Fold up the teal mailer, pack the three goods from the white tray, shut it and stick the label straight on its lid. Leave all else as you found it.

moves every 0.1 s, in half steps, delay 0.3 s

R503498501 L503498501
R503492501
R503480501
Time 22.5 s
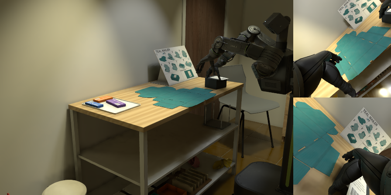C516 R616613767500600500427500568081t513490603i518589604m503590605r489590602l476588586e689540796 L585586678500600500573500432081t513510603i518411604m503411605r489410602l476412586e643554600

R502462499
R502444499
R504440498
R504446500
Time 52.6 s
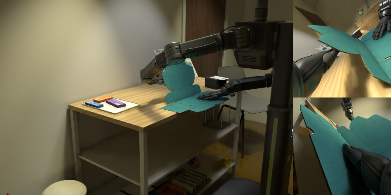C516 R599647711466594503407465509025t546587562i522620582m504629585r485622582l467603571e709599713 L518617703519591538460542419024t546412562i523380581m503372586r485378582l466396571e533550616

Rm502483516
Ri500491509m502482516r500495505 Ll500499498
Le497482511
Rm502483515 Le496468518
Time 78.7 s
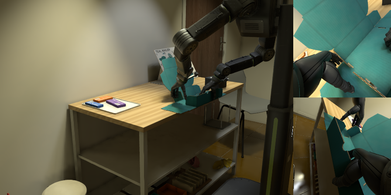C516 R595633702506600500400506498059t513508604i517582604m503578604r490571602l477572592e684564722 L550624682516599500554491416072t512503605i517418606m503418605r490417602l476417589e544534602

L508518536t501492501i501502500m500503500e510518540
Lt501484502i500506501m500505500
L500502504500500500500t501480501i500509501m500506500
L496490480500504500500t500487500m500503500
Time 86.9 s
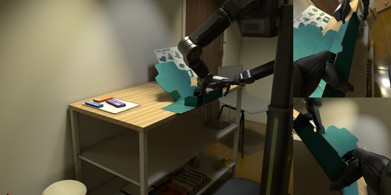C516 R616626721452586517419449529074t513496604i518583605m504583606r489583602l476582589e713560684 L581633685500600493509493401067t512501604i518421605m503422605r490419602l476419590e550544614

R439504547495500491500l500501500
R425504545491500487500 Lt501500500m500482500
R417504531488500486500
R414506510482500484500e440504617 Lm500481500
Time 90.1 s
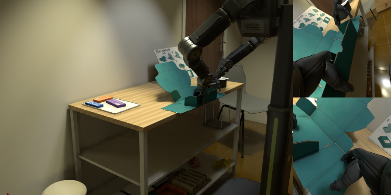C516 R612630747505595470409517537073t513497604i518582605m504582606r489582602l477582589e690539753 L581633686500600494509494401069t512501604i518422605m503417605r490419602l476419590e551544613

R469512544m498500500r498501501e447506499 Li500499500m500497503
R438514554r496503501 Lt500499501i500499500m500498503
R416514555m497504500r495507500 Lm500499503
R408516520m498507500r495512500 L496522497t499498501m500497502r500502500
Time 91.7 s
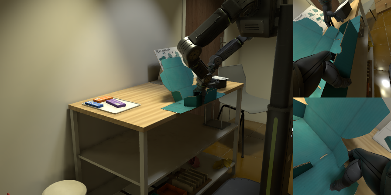C516 R599626745512594467412525539075t512496604i518582605m504585605r488594600l476582589e672533758 L581633687501600494508494401052t514487604i518425605m503421604r490432602l478432593e550544614

R443506433519508515500
R436516448511512508500 Lt499502500i500505501
R435524460506514503500
R448522476503512501500i501501500
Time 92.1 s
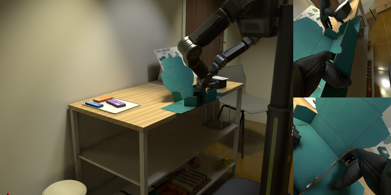C516 R595624733501599484411508545072t512497604i517581605m503582605r489583602l477582589e678541753 L581633687500600493508493401054t513489604i518425604m503421604r490432602l477431592e550544614

R466516487
R483510493500504500500i501502500
R496504497 Lm500505501
R518492504500496500500
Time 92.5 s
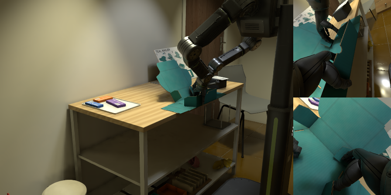C516 R585627727498599487414505551072t512496604i517581605m503582605r489583602l477582589e671549745 L581633687500600493508493401055t513490604i518424605m503420604r490432602l477431592e550544614

R541480517500488500500e536472533
R561476537492484498500e549450553
R573476558484484491500
R580480572474488487500
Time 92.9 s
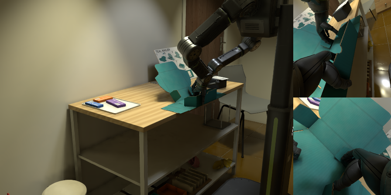C516 R586627727498599487414505551073t512496604i518582605m503582605r489583602l477582589e670550744 L581633687501600493508493401055t513490604i518424605m503420604r490432602l477431592e550544614

R582478576473492483500
R592474564477494487500i499499500
R603470547487494493500
R601480518498490505500
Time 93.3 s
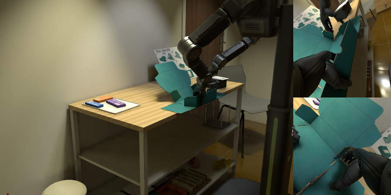C516 R598624737504597478411513543073t512496604i518582605m503582605r489583602l477582589e678540753 L581633687500600493508493401055t513490604i518425605m503420604r490432602l477431592e550544614

R592498493508484519500
R581514474515478528500
R575522466518476533500
R573526463521474534500
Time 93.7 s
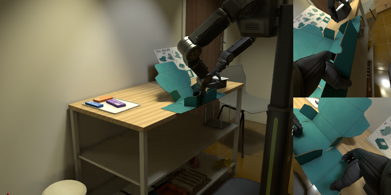C516 R615619744507596472409517538073t512496604i517581605m503582605r489583602l477582589e690529759 L581633687500600493508493401055t513491604i518425605m503421604r490432602l477431592e550544614

R573526463522474536500
R572528461522474536500
R574530464522474536500
R578532464522474536500
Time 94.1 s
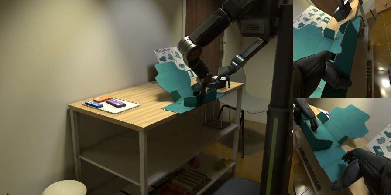C516 R627623739491598483403496525073t512496604i517581605m503582605r489583602l477582589e706531753 L581633687500600493508493401055t513491604i518425605m503420604r490432602l477431592e550544614

R583532469523476533500
R576530472521480530500
R561524478518484524500
R535516485
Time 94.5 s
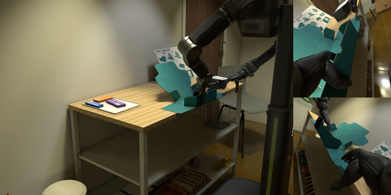C516 R638627733472596492404472507073t512496604i517581605m503582605r489583602l477582589e723540732 L581633687500600493508493401055t513491604i518425605m503420604r490432602l477431592e550544614

hold
R501504497501500502500
hold
hold
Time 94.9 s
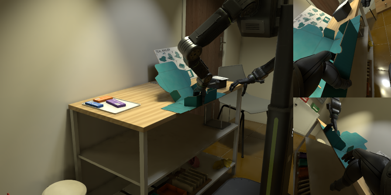C516 R648631730460591497409460495073t512496604i517581605m503582605r489583602l477582589e729545712 L581633687500600493508493401056t513491604i518424605m503420604r490432602l477431592e550544614

hold
Rt512506501i501506498m500502500
Rt537528497i502517494m500514499r500506499l499502499
Rt548552483i503528487m500526496r498518495l497507496
Rt535568467i504530481m500535488r497527490l493514491
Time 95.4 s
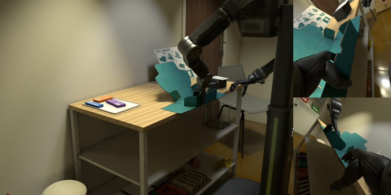C516 R648631730459591497409459495073t512496604i517581605m503582605r489583602l477582589e729546711 L581633687500600493508493401056t513491604i518424605m503420604r490432602l477431592e550544614

Rt500567460i503521483m501528486r496530483l492517487
Rt488542472m501520485r498517489l493517485
Rt484520488i501505495r499508493l496509491
Rt492507495i501503497m500505494r499505494
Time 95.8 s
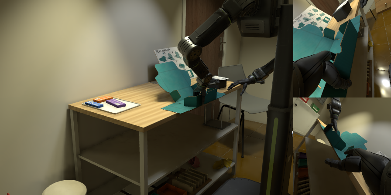C516 R648631730459591497409459495053t563543590i520609593m503608601r488600598l474587586e729546711 L581633687500600493508493401056t513491604i518424605m503420604r490432602l477431592e550544614

R500502500t495504498l499502498
R504520500i500501498m500501499l499502498
R509546500t498501500i500501498l499502498
R513580500502500499500i500501498l500501498
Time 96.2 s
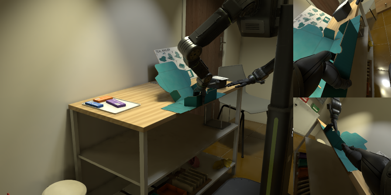C516 R648631730459591497409459495026t550585563i522621582m504628587r486618585l467602574e729546711 L581633687500600493508493401056t513491604i518424605m503420604r490432602l477431592e550544614

R513606502
R495602507
R470580516l500501499
R449546523
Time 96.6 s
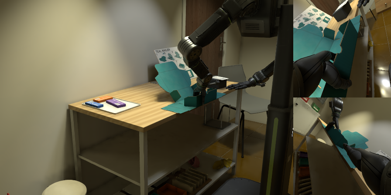C516 R650638730459591498409459495024t547587562i522619584m504629586r485621582l466603572e726550709 L581633687500600493508493401056t513491604i518424605m503420604r490432602l477431592e550544614

R440520528
R448504521l499501498
R463498516r500501500
hold
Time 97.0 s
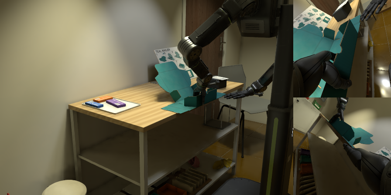C516 R646653732459591498409459495024t547587562i522618584m504629586r485621582l467603572e711560709 L581633687500600493508493401056t513491604i518424605m503420604r490432602l477431592e550544614

R491496505l500501499
R498488505500498500500
R501478511500496500500
R502462517499494498500l500501498
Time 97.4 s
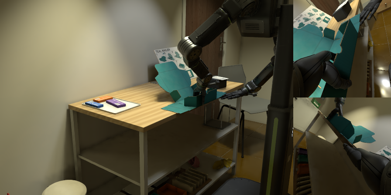C516 R639653735459591498409459495024t547587562i522618584m504629586r485622581l466602573e706561711 L581633687500600494508493401056t513491604i518424605m503420604r490432602l477431592e550544614

R503448523501490497500r499500500e539470529
R498434522500484496500r498500500
R493426517502478495500m499501499r499500499l500501499
R482418510501472490500
